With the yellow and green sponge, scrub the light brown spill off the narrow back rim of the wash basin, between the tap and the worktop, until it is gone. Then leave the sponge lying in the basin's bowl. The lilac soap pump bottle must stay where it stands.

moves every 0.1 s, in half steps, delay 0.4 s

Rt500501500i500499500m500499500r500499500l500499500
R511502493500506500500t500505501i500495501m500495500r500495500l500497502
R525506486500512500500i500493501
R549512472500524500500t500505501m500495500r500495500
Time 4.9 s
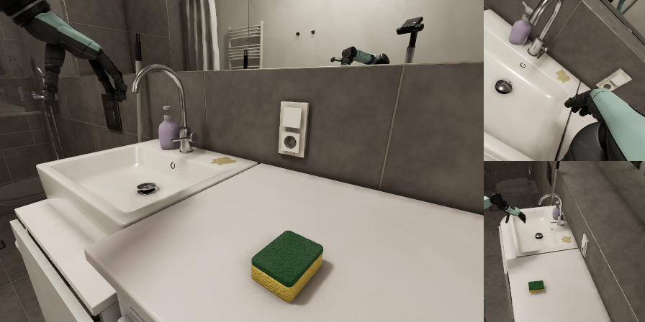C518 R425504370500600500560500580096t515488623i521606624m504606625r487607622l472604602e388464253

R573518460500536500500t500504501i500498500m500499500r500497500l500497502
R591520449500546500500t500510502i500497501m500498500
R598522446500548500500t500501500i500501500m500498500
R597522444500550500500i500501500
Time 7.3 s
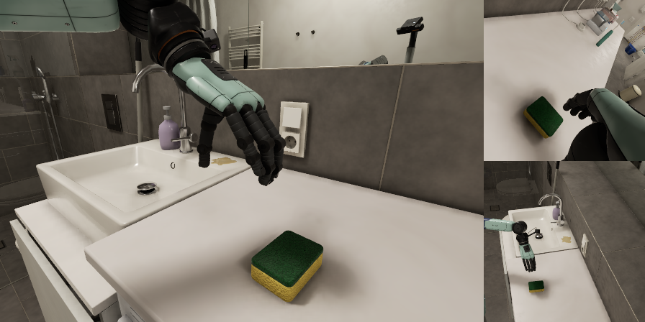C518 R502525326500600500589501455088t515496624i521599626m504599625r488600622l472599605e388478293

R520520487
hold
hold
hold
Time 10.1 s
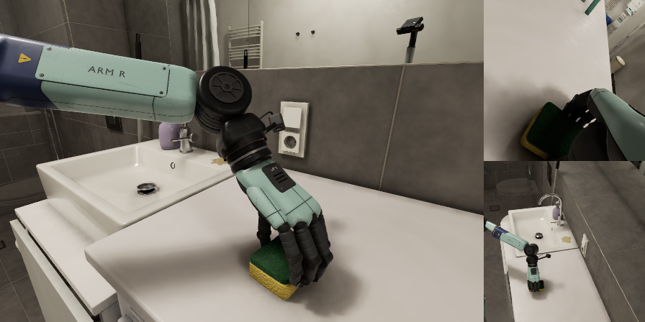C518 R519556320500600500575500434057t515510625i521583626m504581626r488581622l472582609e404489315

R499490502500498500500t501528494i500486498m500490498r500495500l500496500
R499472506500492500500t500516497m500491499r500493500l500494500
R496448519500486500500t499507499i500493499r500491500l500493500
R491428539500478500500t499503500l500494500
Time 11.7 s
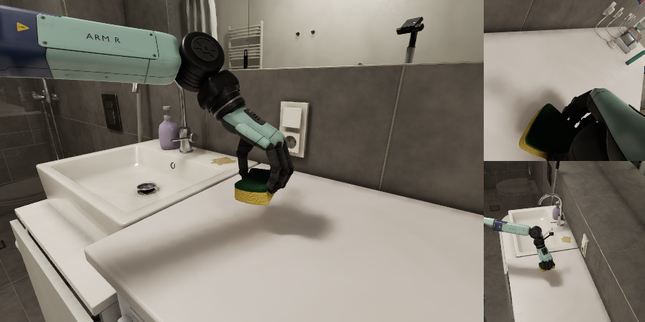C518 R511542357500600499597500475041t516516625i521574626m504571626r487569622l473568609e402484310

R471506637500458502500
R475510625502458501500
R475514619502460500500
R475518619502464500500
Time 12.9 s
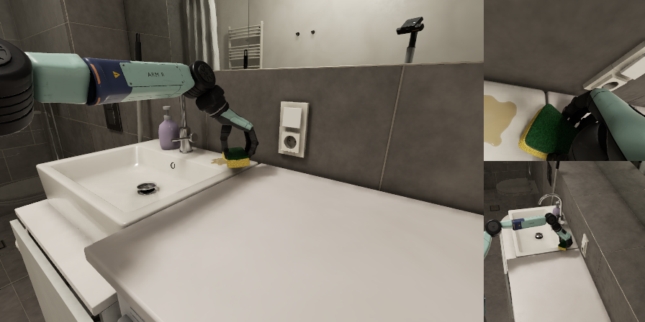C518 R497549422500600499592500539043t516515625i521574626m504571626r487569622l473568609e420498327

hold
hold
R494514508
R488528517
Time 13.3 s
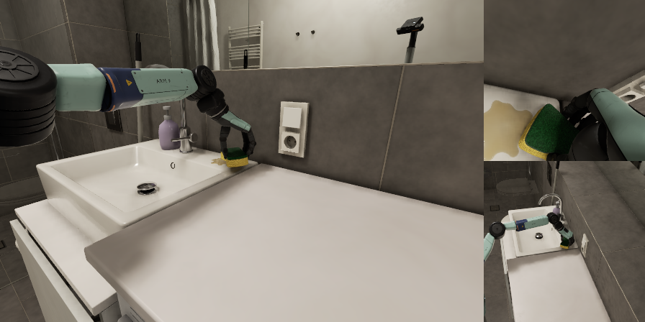C518 R496551428500600499590500544043t516515625i521574626m504571626r487569622l473568609e425502330

R482538527
R478534530
R462524538
R442512549
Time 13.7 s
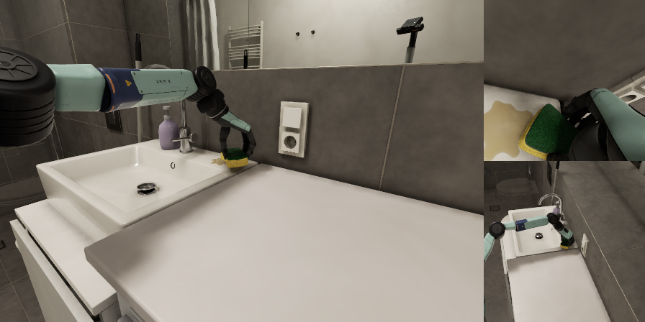C518 R496551429500600500590500544043t516515625i521574626m504571626r487569622l473568609e425502330

R419508565t500507500
R415506572
R449506560
R499506537
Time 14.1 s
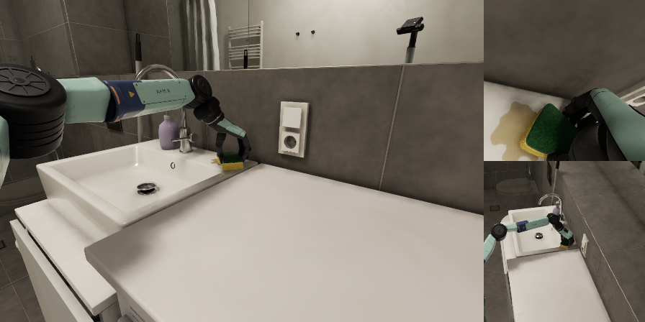C518 R493556433500600500590500544043t515515624i521574626m504571626r487569622l473568609e425507333

R548506501
R573504472e498468490
R584502449
R582502439
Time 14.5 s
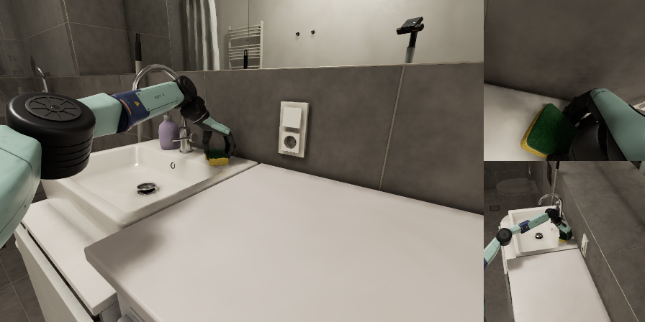C518 R481556444501600500590500544043t515514625i521574626m504571626r487568622l473568609e432516337

R548486443
R507468451
R464458451
R437460445
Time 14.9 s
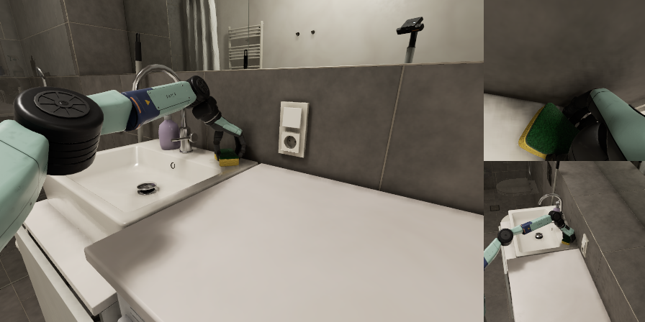C518 R492556440500600500590500544044t517513625i521573626m504571626r487568622l473568609e435515337

R420472435
R413482428e397440439
R410488427e402444433
R413492428e412450433
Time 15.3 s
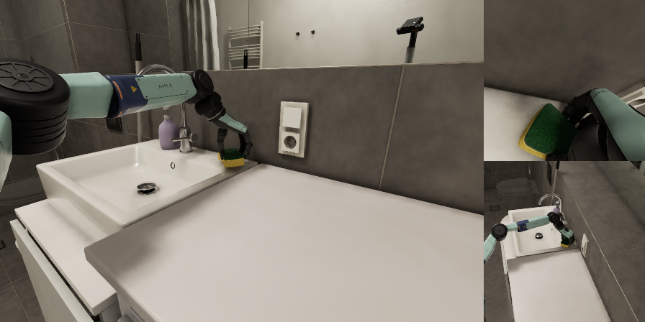C518 R492552432500600500590500544044t517514625i521574626m504571626r487568622l473568609e427506332

R428494439
R446496455
R469498473
hold
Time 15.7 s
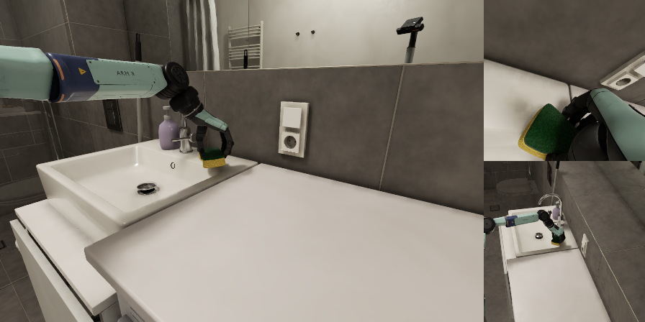C518 R478549420500600500590500544043t517514625i521574626m504571626r487568622l473568609e410495323

R495500497
hold
hold
R500500500
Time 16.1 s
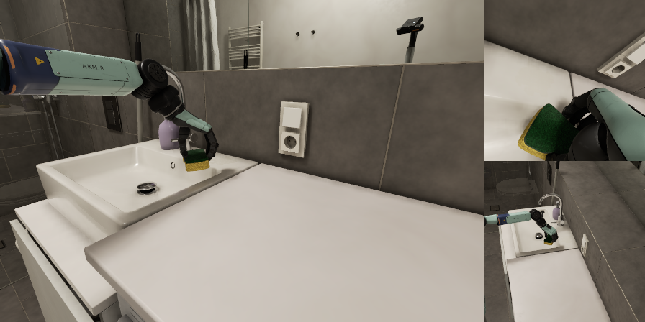C518 R469548413500600500590500544043t517514625i521574626m504571626r487568622l473568609e400490314

R491502498500498500500
R478504495500496500500
R453510491500490500500
R427516487500484500500
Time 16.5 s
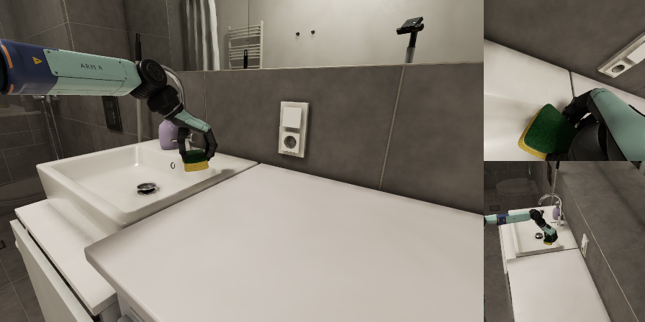C518 R469548413500600500590500544043t517514625i521574626m504571626r487568622l473568609e399490314

R403524482500478500500
R390528479500476500500
R394542478500476500500
R411560482500482500500
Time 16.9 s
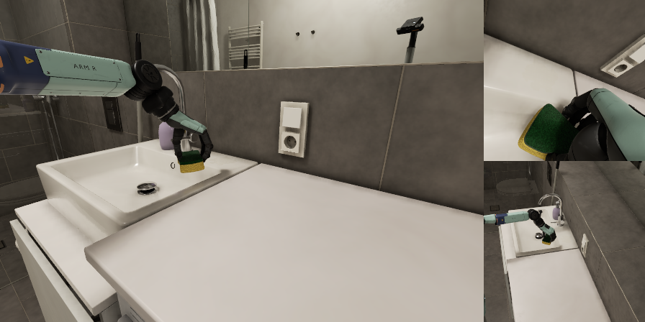C518 R466549412500600500589500546043t517514625i521574626m504571626r487568622l473568609e398490312

R439580488500488500500e470512485
R468592493
R487594497
R496588499
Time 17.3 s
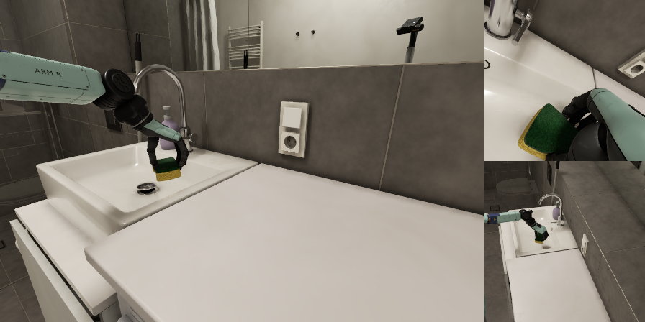C518 R447554409500600500581500559043t517514625i521574626m504571626r487568622l473568609e389487304

R500572500
R500556500
R500538500
R500522500
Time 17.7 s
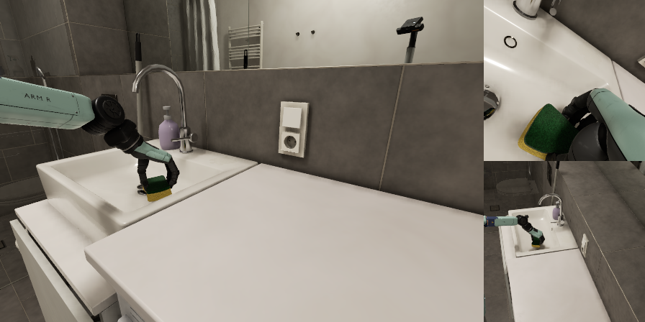C518 R441569407500600500579500562043t517514625i521574626m504571626r487568622l473568609e384491303

hold
hold
hold
Rr501498500
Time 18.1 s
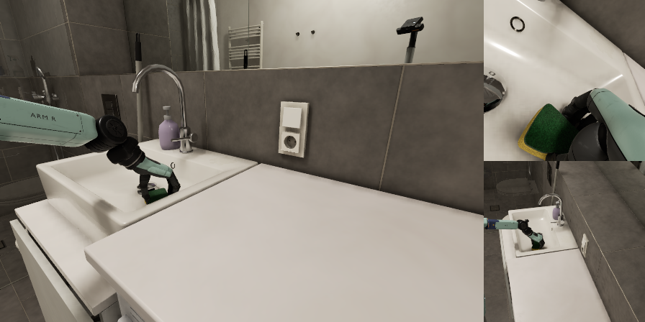C518 R441578407500600500579500562043t517514625i521574626m504571626r487568622l473568609e383495306

Rt498502500i500504500m500505500r500505501l500505501
Rt498491500i500515500m500517500r500519501l499520500
Rt498484499i500521499m500520500r500524500l498525498
Rt499485499i500518499m500520499r501519499l500522496
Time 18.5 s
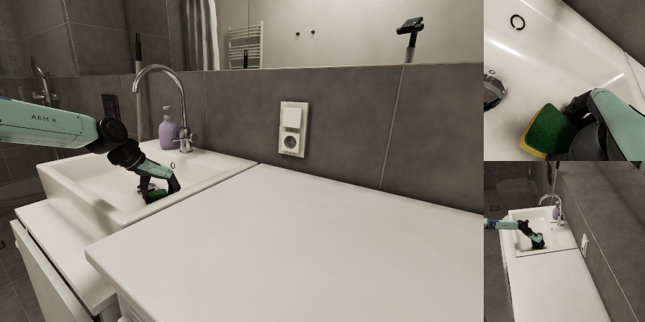C518 R441579407500600500579500562043t517514625i521574626m504571626r487568622l473568609e383496306

Ri500509499m500512499r501513498
Rt500497500r500506499
Rm500501500
R500496500
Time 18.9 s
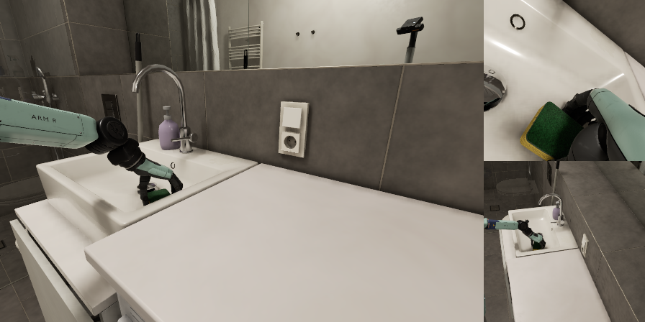C518 R441579407500600500579500561073t515502625i521592626m504589626r487589623l471590608e383496306

R500482500
R500460500
R500426498
R497396497
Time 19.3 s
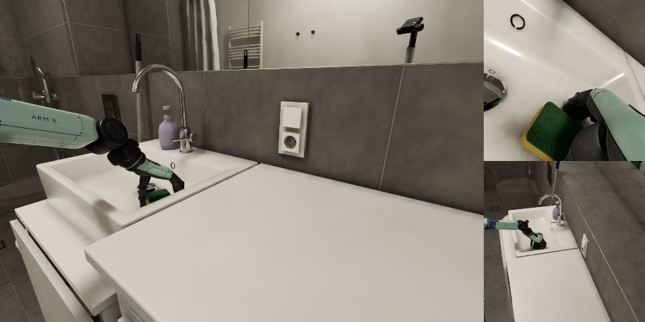C518 R441579407500600500579500562086t515496625i521597625m504597625r487598622l472598606e383496306

R492378485
R486374475e510440448
R482378459
R479386454
